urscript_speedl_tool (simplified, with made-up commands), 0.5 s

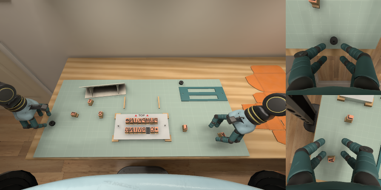R 307 540 168, -41 91 -8, -21 -1 98, 38, tips 19 -27 131, 19 27 131, -19 27 131, -19 -27 131. L -451 565 232, 0 100 0, 0 0 -100, 34, tips 19 25 131, 19 -26 131, -19 -25 131, -19 25 131. Base. Head 0 57. Camera 1429, 0 84 54, 100 0 0

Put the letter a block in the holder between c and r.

right: speedl(in_tool([-0.033, -0.010, -0.005, 0.02, 0.00, -0.02]), a=5)
right: rq_move(167)
right: set_thumb([0.000, 0.000, 0.000])
right: set_index([0.000, 0.000, 0.000])
right: set_middle([0.000, 0.000, 0.000])
right: set_ring([0.000, 0.000, 0.000])
left: speedl(in_tool([0.001, 0.000, 0.000, 0.00, 0.00, 0.00]), a=5)
left: rq_move(176)
left: set_thumb([0.000, 0.000, 0.000])
left: set_index([0.000, 0.000, 0.000])
left: set_middle([0.000, 0.000, 0.000])
left: set_ring([0.000, 0.000, 0.000])
set_base([0.000, 0.000, 0.000])
set_head([0.00, 0.00])
